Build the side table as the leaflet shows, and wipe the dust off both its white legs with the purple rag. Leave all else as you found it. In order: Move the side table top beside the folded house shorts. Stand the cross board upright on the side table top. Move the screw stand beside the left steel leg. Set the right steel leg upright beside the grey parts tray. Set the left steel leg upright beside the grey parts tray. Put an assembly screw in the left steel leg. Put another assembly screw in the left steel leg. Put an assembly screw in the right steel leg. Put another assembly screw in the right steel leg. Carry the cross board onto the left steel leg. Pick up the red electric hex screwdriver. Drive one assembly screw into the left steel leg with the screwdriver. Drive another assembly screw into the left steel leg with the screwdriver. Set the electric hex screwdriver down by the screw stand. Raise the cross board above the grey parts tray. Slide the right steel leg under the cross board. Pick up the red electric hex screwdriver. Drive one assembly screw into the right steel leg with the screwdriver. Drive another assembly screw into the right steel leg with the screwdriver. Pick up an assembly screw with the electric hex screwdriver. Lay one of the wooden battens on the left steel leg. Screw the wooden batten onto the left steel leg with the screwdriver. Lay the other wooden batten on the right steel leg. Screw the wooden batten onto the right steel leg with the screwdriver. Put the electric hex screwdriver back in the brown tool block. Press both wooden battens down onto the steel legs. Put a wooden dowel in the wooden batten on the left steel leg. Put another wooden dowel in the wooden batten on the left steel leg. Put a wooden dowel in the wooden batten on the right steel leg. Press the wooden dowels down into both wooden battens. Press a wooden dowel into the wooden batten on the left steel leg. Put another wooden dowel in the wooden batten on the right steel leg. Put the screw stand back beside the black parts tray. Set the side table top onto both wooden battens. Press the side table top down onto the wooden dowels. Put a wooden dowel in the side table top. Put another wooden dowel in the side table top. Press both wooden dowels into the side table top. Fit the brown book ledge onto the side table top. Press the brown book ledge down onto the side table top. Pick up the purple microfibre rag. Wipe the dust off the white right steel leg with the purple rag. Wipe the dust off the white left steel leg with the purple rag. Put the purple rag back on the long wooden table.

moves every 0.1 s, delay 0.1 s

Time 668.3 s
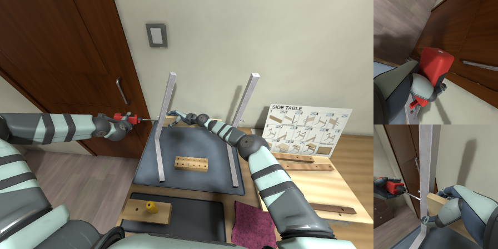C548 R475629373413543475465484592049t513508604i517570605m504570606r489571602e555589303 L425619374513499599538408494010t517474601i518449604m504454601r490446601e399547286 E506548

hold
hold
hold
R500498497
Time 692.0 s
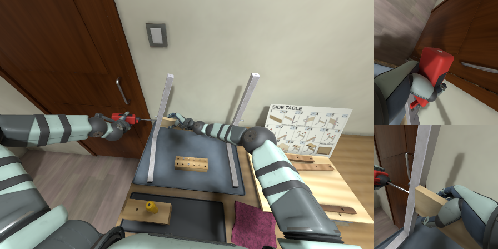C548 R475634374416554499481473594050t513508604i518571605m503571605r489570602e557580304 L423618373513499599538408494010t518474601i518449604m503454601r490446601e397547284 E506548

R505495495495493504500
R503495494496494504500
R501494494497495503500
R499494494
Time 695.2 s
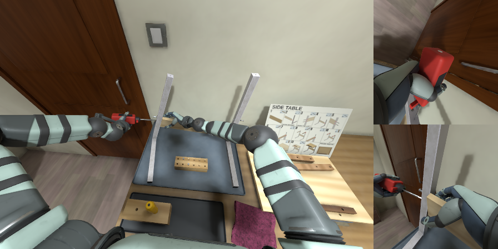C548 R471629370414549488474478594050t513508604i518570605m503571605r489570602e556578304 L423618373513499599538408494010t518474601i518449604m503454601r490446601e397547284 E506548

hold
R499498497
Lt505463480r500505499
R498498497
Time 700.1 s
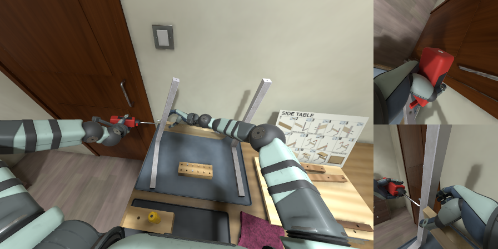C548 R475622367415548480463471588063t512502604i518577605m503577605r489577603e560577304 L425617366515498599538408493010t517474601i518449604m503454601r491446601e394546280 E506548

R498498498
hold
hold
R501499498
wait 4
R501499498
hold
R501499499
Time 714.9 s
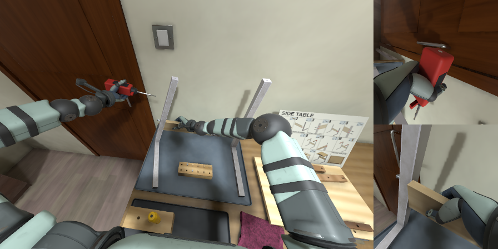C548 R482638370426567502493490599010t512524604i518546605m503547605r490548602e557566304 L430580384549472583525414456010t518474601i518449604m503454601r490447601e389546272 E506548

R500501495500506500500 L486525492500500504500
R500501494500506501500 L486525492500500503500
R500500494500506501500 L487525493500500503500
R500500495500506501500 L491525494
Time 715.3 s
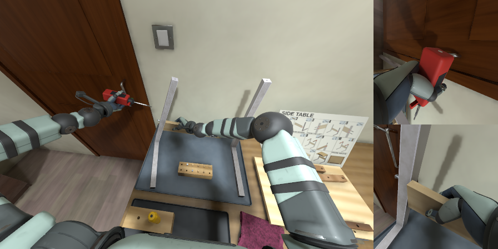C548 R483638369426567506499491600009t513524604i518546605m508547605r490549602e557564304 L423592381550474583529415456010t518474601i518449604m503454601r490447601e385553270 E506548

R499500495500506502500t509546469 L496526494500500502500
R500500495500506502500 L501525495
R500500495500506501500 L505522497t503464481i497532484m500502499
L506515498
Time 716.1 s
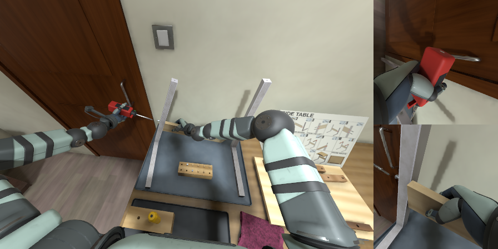C548 R482638367427567512507490599010t512524604i518545605m501547605r490548602e557562303 L423607379551475582531416456009t519474600i518449604m503455600r490447601e385559274 E506548

hold
Lt502464481
R501501499499502501500
hold
hold
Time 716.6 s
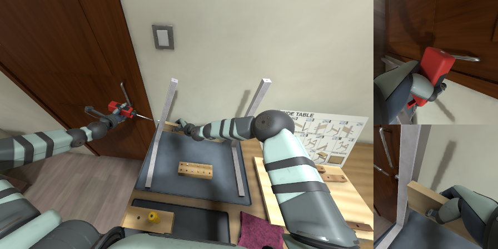C548 R482638367427567512507491599010t512524604i518546605m500548605r490548602e557562303 L423607379551475582531416456009t518473600i518449604m503455600r490447601e385559274 E506548

hold
L503498496501498500500
L505499492501496499500
L505500491501495498500
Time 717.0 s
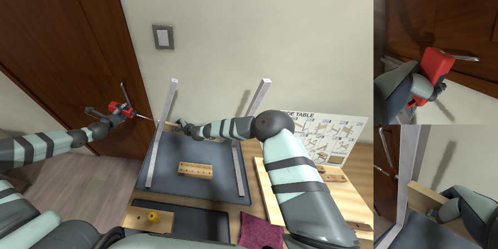C548 R482638367427567512507491599010t512524604i518546605m501548605r490548602e557562303 L424607378548474584531416456009t518473600i518449604m503455600r490447601e385560274 E506548

L505499492502495498500
L506499492502495499500
L506499492501495499500
Ri498475485m504486493 L504499494
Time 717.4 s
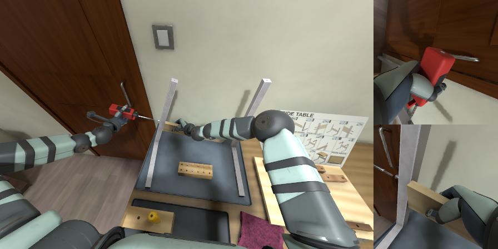C548 R482638367427567512507491599010t512524604i518546605m501548605r490548602e557562303 L425608375541471586533416456009t518473600i518449604m503455600r490447601e385561274 E506548

hold
L500499499500500500500
hold
hold
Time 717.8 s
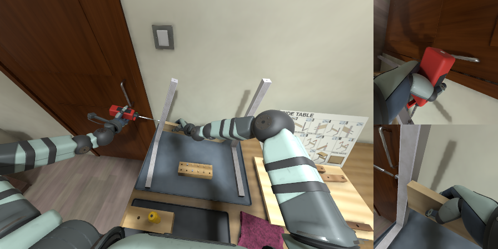C548 R482638367427568512507491599010t513524604i518546605m503548605r490549602e557562303 L425608375540470587533416456009t518473600i518449604m503455600r490447601e385561274 E506548

hold
hold
hold
Lt502465482
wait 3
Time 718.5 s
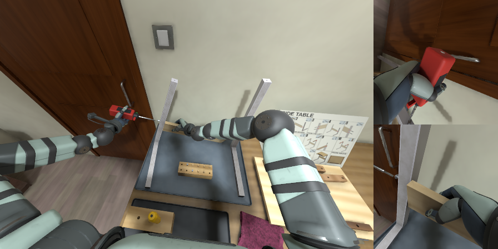C548 R482638367427568512508491599010t513524604i518546605m503548605r490549602e557562303 L425608375540470587533416456009t518474600i518449604m503454600r490447601e385561274 E506548

L502498500
L503499500
L504499500
L504499499
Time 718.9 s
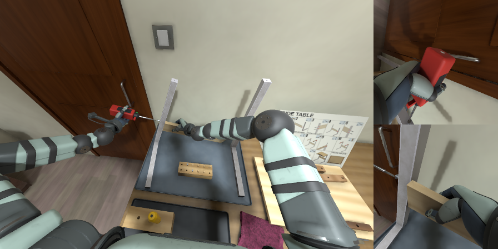C548 R482638367427568512508491599010t513524604i518546605m503548605r490549602e557562303 L426608375540470587533416456009t518474600i518449604m503454600r490447601e385561275 E506548

L505500499
L505500499500500500500
L504499499
L503499499
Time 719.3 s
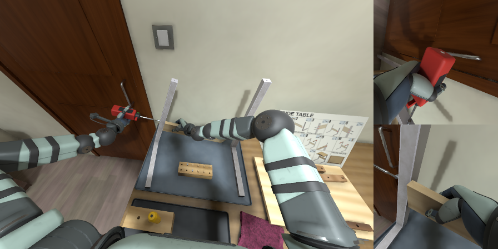C548 R482638367427568512508491599010t513524604i518546605m503548605r490549602e557562303 L428608375540470586533416456009t518474600i518449604m503454600r490447601e386561276 E506548

hold
hold
hold
hold
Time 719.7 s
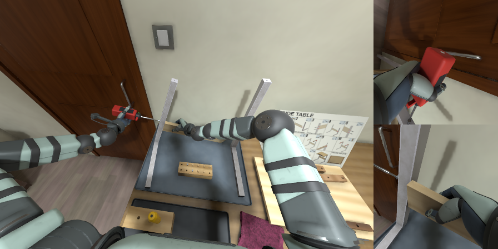C548 R482638367427568512508491599010t513524604i518546605m503548605r490549602e557562303 L428608375540470586533416456009t518474600i518449604m503454600r490447601e386561276 E506548

L497497499
L494496499
L492496498
L492496498
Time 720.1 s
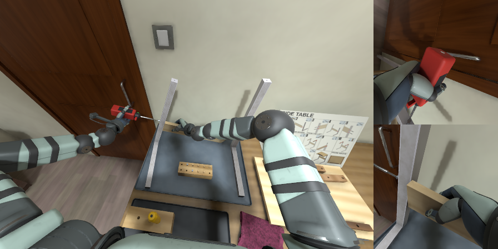C548 R482638367427568512508491599010t513524604i518546605m503548605r490549602e557562303 L426608375540470586532416456009t518474600i518449604m503454600r490447601e385561274 E506548

hold
L500497499
L501498499
hold
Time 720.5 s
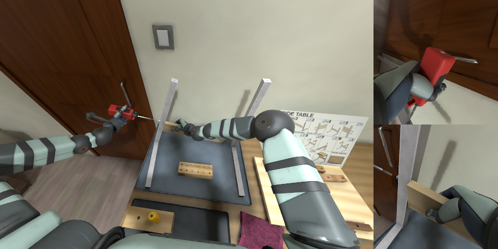C548 R482638367427568512508491599010t513524604i518546605m503548605r490549602e557562303 L424607375540470586533416456009t518474600i518449604m503454600r490447601e384561273 E506548

hold
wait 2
L502496499500500502500
L503492500500500505500
Rt510546468i498475485m501485492 L506484501499499510500
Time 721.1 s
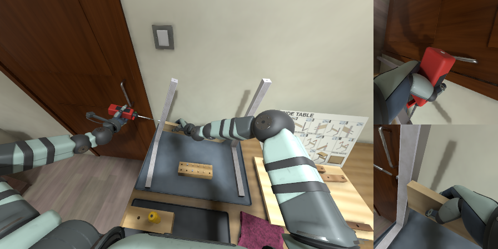C548 R482638367427568512508491599010t513524604i518546605m503548605r490549602e557562303 L425606375541471586534417456009t518474600i518449604m503454600r490447601e384561273 E506548

L509476501498499515500
L511471500498499519500
L513471500499499521500
L518473500499499522500
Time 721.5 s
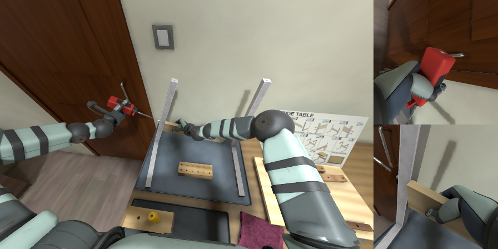C548 R482638367428568512507491599010t514524604i518546605m505547605r490549602e557562303 L429596376546485587557429458009t517474600i518449604m503454600r490447601e388549273 E506548

L523475501499499522500
L527478500500499522500
L530480500500500522500
L532483500499500522500
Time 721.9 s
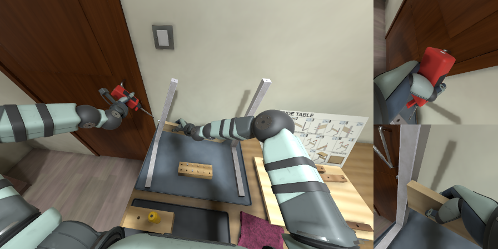C548 R482638367427568512507491599010t514524604i518546605m505547605r490549602e557562303 L440587376548501588577452458009t517474600i518449604m503454600r490447601e402534280 E506548

L533486500499500522500
L535489500500500522500
L536492499500499521500
L534494499499499520500
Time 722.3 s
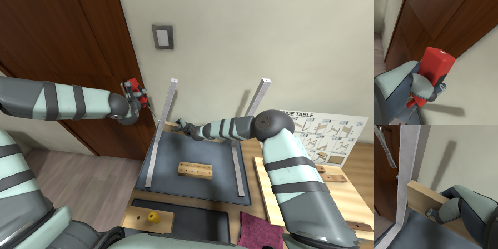C548 R482638367428568512507491599010t514524604i518546605m505547605r490549602e556562303 L453583377546515587587476458009t517474601i518449604m503454600r490447601e418526286 E506548

L530494500499499518500
L520496499500500513500
L511498499500500507500
L504499499
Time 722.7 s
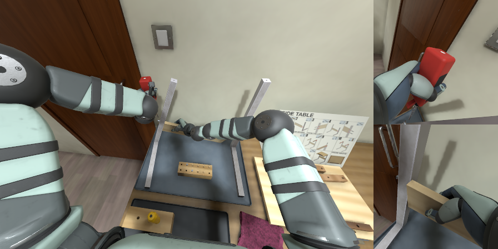C548 R482638367427568512507491599010t514524604i518546605m505547605r490549602e556562303 L463582377542525587591496458009t517474601i518449604m503454600r490447601e438523291 E506548

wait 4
L500498498
hold
hold
hold
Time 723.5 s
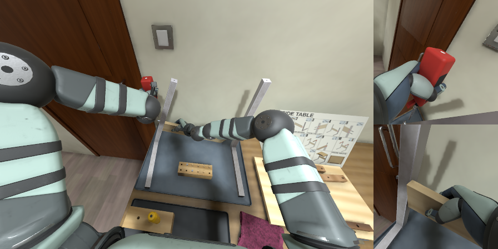C548 R482638367427568512507491599010t514524604i518546605m505547605r490549602e556562303 L464581377541525588591497458009t517474601i518449604m503454600r490447601e440523291 E506548

L500500499
L500501499
L500503499
L501504500
L500506500
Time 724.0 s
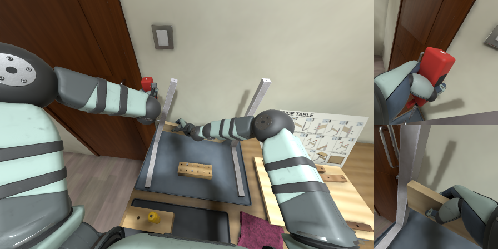C548 R482638367428568512507491599010t514524604i518546605m505547605r490549602e556562303 L464583377541525588591497458009t517474601i518449604m503454600r490447601e440524292 E506548

L500507499
L499507499
L499506498
L499504497
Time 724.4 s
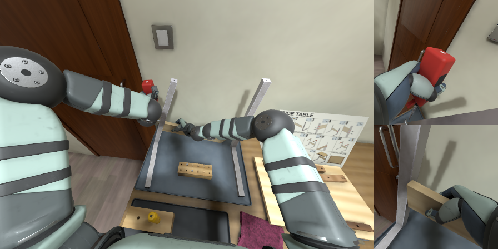C548 R482638367427568512507491599010t514524604i518546605m505547605r490549602e556562303 L464586378541525588591497458009t517474601i518449604m503454600r490447601e441525294 E506548

L500503496
L500501495
L499499495
L497497497
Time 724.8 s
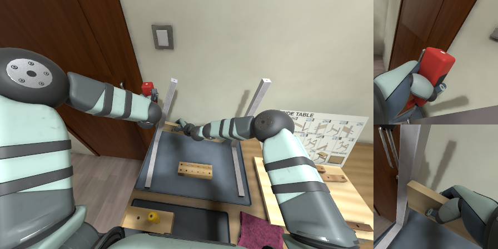C548 R482638367427568512507491599010t514524604i518546605m505547605r490549602e556562303 L463588376541525588591497458009t517474601i518449604m503454600r490447601e441526294 E506548

L496497498
L496497498
Ri498476486m500486492r500492496 L496497498
L495497498
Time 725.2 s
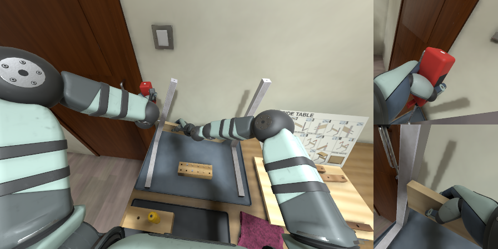C548 R482638367427568512507491599010t514524604i518546605m503547605r490549602e556562303 L461587376541525588591497458009t517474601i518449604m503454600r490447601e439525293 E506548

L495497498
L496497498
L497497499
L498497499
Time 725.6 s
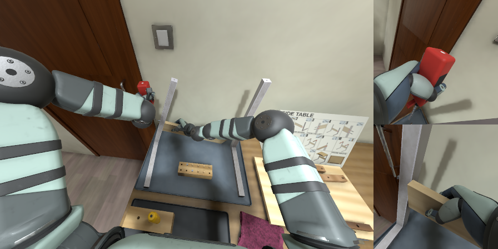C548 R482638367427567512508490599010t513524604i518546605m500548605r489548601e556562303 L459586376541525588591497458009t517474601i518449604m503454600r490447601e437525292 E506548

hold
hold
hold
Rt509546468m504484492r501493497
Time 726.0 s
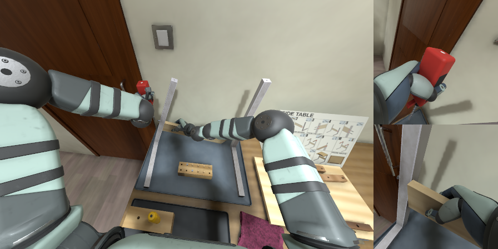C548 R482638367427568512508490599010t513524604i518546605m500548605r489548601e556562303 L459586376541525588591497458009t517474601i518449604m503454600r490447601e436524292 E506548

hold
hold
hold
hold
hold
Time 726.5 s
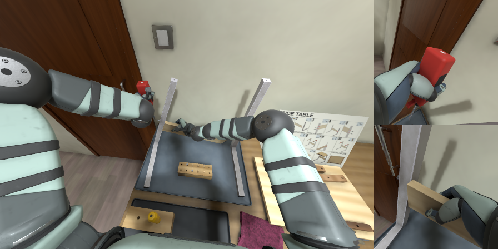C548 R482638367427568512508491599010t513524604i518546605m503547605r489548602e556562303 L459586376541525588591497458009t517474601i518449604m503454600r490447601e436524292 E506548

L501499499
L501499500
L502500503
L503501505
L506502503
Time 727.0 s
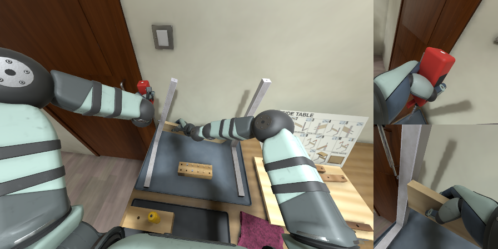C548 R482638367427568512508491599010t513524604i518546605m503547605r489548602e556562303 L459586378541525588591497458009t517474601i518449604m503454600r490447601e437525293 E506548

L508503501
L508504499
L507504498
L506502498
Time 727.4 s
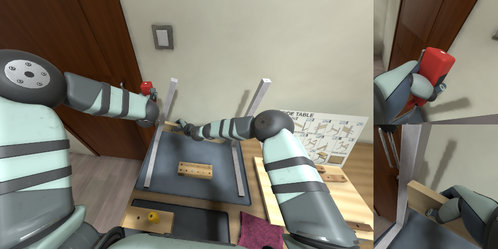C548 R482638367427568512508491599010t513524604i518546605m503547605r489548602e556562303 L462588378541525588591497458009t517474601i518449604m503454600r490447601e439526295 E506548

hold
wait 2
L501499498
hold
L501499496
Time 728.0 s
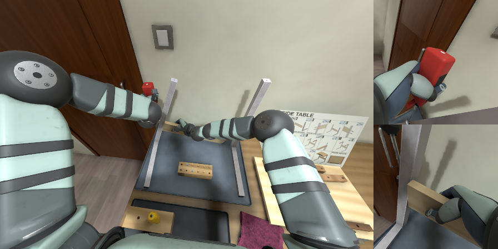C548 R482638367427568512508491599010t513524604i518546605m503547605r489548602e556562303 L463589378541525588591497458009t517474601i518449604m503454600r490447601e441527295 E506548

L500499495
L499498495
L497497496
L496497498
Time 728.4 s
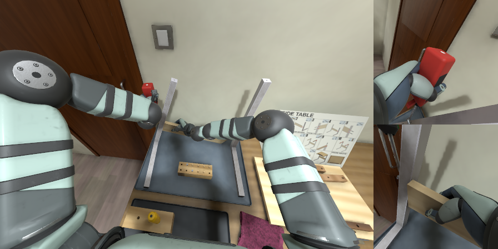C548 R482638367427568512508491599010t513524604i518546605m503547605r489548602e556562303 L463589377541525588591497458009t517474601i518449604m503454600r490447601e440526295 E506548

L496497498
hold
L499498498
hold
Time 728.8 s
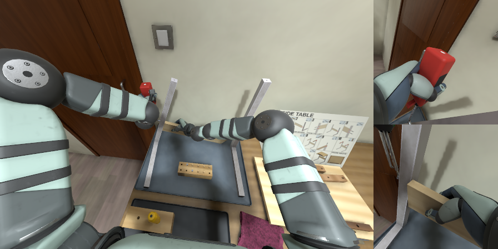C548 R482638367427568512508491599010t513524604i518546605m503547605r489548602e556562303 L461588377541525588591497458009t517474601i518449604m503454600r490447601e439526294 E506548

Li497532484m501501500
hold
hold
Lm500503499
hold
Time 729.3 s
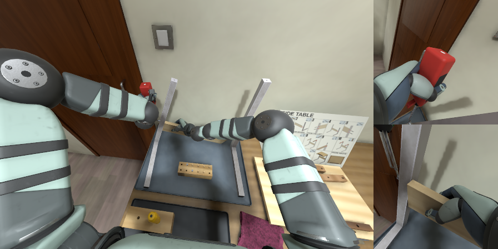C548 R482638367427568512508491599010t513524604i518546605m503547605r489548602e556562303 L461588377541525588591497458009t517474601i518449604m504454601r490447601e439526294 E506548

hold
Rt503527489i499487494m501492496r501496499 L499495499
Rt500501500i500499500m500499500r500499500 L497490499
Rt500499500i500501500m500501500r500501500 L492479499
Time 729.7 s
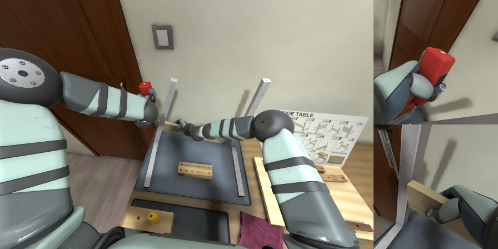C548 R482638367427568512508491599011t513523604i518546605m503548605r489549602e556562303 L460586377541525588591497458009t517474601i518449604m504455601r490447601e438525293 E506548

L488471500500500498500
Rt500501500i500501500m500501500r500502500 L486472501500500493500
Rt501501500i500501500m500501500 L486477502500500487500
Rt501498499i500505500m500505500r500505500 L487484504500500482500
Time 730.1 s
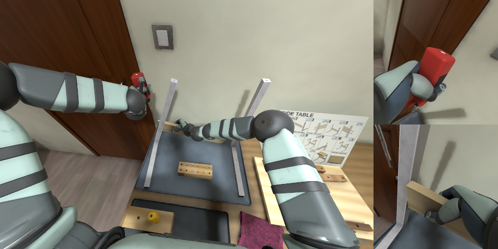C548 R482638367427567513509491599015t513520605i518548605m503549606r489550602e556562304 L455575378543521588590487459009t517474601i518449604m504455601r490447601e426521285 E506548

Rt500496499i500510500m500509499r500508500 L488490504499501480500
R503499499t500493499i500512500m500512499r500511500 L488492504499501478500
R507495498t500490500i500513500m501512500r500512500 L488491504500500478500
R515487496t500490500i500512500m501511500r500512500 L488492504500500478500
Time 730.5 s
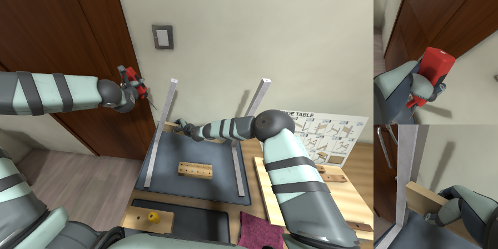C548 R483638367427567513509491599031t513515604i518558605m503559605r489560602e557562303 L450572380548508588583462459009t517474601i518449604m504455601r490447601e416524281 E506548

R522479494i500510500m500509500r500509500 L490492503500500478500
R526475491t500498501m500506500 L490491502500500478500
R525474488 L489491503500500478500
R519476482 L488492503499500478500
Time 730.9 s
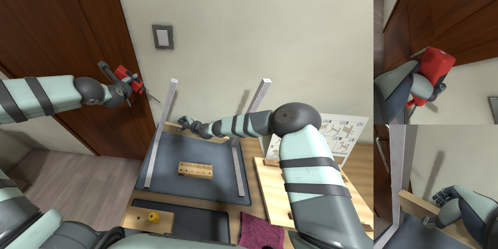C548 R493628364427567513509491599050t513508604i518570605m503570605r489571602e566552299 L444568383547490588563434459009t517474600i518449604m504455601r490447601e402532277 E506548

R513480479 L488493504499500479500
R508487483 L489492504500500479500
R504493490 L490492503500501478500
R502497495 L490492503500501479500
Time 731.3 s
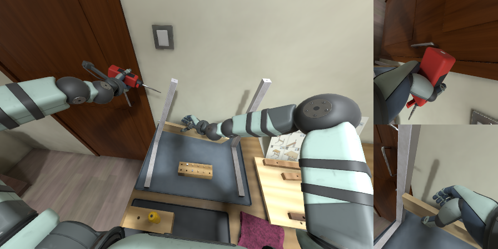C548 R497622357427567513509491599049t513508605i518570605m503570605r489571602e571545296 L438565385541475588537417459009t517474600i518449604m504455601r490447601e395539275 E506548

L491493503499500482500
L495495502499500488500
L499496500500500494500
hold
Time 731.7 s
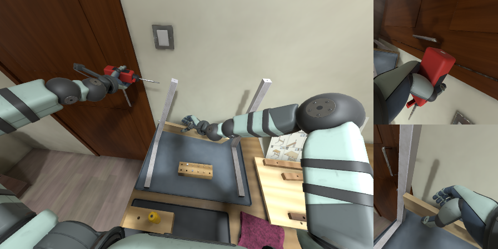C548 R497622357427567513509491599049t513508605i518570605m503570605r489571602e572545295 L435563387535468588520411460009t517474600i518449604m504455601r490447601e392543273 E506548

hold
L501498498500500500500
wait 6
Rt499499500i499502501
Rt499495500i498506501m500491498r500495499
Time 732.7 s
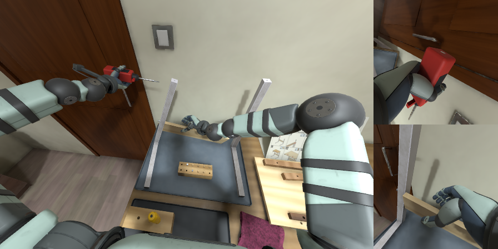C548 R497622357427567513509491599050t513508605i518570605m503570605r489571602e572545295 L435563386535468588520411459009t517474600i518449604m504455601r490447601e392543273 E506548

Rt500489500i497512500m501473483r501478491
Rt500485499i496515498m501469467r502464471
Rt500486499i496512498m501479463r502471459
Rm501492476
